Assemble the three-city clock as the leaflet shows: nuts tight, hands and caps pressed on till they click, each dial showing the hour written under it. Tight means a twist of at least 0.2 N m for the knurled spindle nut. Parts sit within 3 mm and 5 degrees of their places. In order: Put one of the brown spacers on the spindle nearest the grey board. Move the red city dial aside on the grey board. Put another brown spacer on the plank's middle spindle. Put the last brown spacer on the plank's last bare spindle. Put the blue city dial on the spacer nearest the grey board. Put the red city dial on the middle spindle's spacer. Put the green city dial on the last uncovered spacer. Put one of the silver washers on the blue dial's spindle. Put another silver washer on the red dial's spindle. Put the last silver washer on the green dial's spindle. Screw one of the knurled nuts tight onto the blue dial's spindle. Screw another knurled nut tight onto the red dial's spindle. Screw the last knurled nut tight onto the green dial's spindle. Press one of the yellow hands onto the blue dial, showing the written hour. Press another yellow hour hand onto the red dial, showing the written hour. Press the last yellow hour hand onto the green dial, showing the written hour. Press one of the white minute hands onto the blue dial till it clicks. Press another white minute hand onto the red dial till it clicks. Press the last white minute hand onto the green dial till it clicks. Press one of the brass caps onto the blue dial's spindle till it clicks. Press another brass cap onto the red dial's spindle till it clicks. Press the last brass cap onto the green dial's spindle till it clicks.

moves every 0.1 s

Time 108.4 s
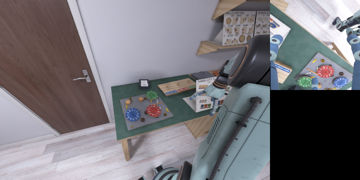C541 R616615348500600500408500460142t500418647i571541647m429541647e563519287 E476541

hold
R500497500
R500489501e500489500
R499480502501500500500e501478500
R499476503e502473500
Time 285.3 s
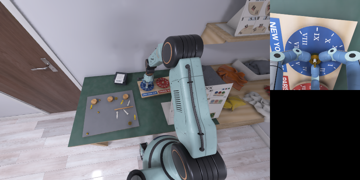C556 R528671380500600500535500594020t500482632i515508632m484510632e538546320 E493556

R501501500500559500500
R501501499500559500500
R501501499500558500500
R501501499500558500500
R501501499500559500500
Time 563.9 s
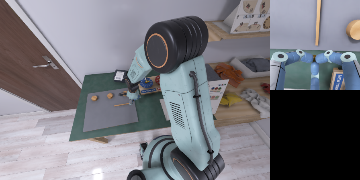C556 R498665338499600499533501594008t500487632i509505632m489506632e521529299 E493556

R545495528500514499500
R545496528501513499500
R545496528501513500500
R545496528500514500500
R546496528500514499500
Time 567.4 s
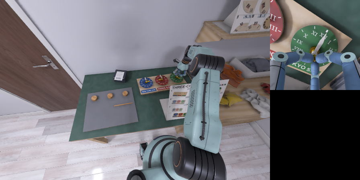C556 R606663405500600500598500520008t500488632i509505632m489506632e579570328 E493556

R500505500
R500505500
R500504500
hold
hold
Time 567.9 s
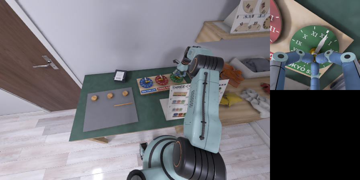C556 R606665405500600500598500520008t500488632i509505632m489506632e579571328 E493556

R500501500
R500503500
R500506500
R500508500i498499498
R500508500m503499499
R500508501t500502500
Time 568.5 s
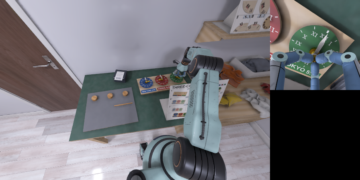C556 R606665406500600501598500520008t500487631i509505631m489507631e579571329 E493556

R500509501
R500510501
hold
R500510501
hold
R500511501
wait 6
R500503501
hold
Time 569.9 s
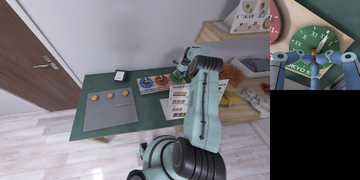C556 R606665406500600501598500520008t500488631i509506631m489507631e579571329 E493556

R500502501
R500499501
Ri498498499m503498499
Rt500502499m504497498
R500500500
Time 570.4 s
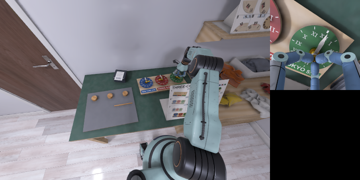C556 R606665405500600500598500520008t500488632i509505631m489507632e579571328 E493556

hold
Rt500501499m503498498
Ri499499499m502499498
Ri499500500m501500500
Rt500499500i501501500m499501500
Rt500497500i503502500m497502500
Rt500494500i505503500m495503500
Rt500484500i515508500m486508500
Rt500481505i524514512m477513512
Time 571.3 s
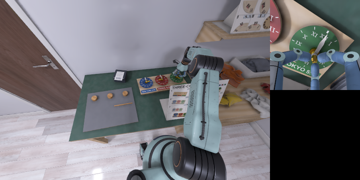C556 R606665405500600500598500520022t500480632i515509631m483510632e579571328 E493556

Rt500477513i525514515m476513514
Rt500481513i517510511m483510511
Ri510505505
Ri504502501
Rm499500500
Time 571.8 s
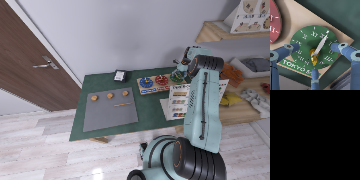C556 R606665405500600500598500520078t500454647i541523647m459524647e579571328 E493556

Rt500498500
hold
Rt500499500
hold
R500499500
R500494500
R500487500
R500475500
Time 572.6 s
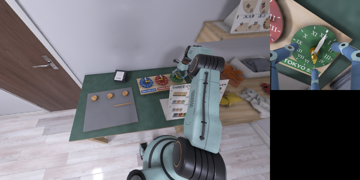C556 R606662405500600500598500520080t500452647i541524646m458524647e579569328 E493556

R500464500
R500454500
R500447500
R500445499
R500446499
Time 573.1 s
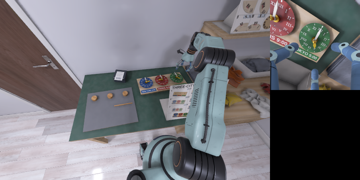C556 R606637405500600501598500520080t500452647i541524646m458524647e577558324 E493556

R500445500
R500445498
R501451489
R502457477
R503470463
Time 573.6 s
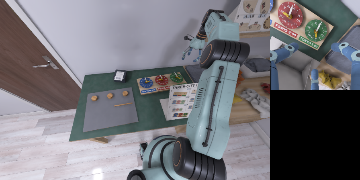C556 R606609400500600501598500520080t500452647i541524646m458524647e576548318 E493556

R504484451
R504493445
R504497444
R505498444
R504498445
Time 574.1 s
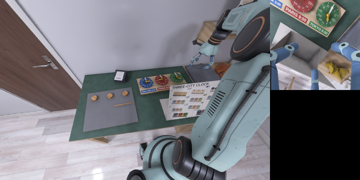C556 R609604372500600501598500520080t500452647i541524646m458524647e571522294 E493556

R504499445
R504499446
R505498445
R505498445
R505498445
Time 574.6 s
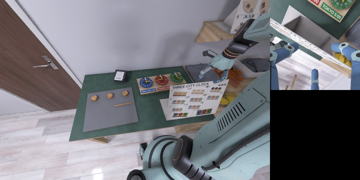C556 R611603341500600501598500520080t500452647i541524646m458524647e565510273 E493556

R505498446
R505498445
R505499445
R505502446
R505509450
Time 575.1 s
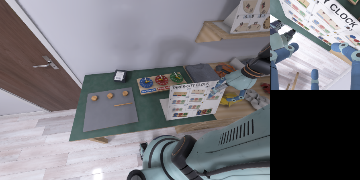C556 R614603311500600501598500520080t500452647i541524646m458524647e555505256 E493556

R504526463
R503543477
R502553490
R501554497
R500548500
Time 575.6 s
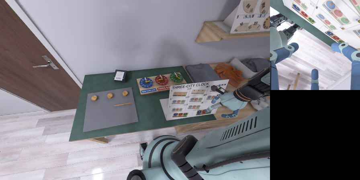C556 R615625299499600500598501520080t500452647i541524646m458524647e561506260 E493556

R500541500
R500529500
R500517500
R500508500
hold
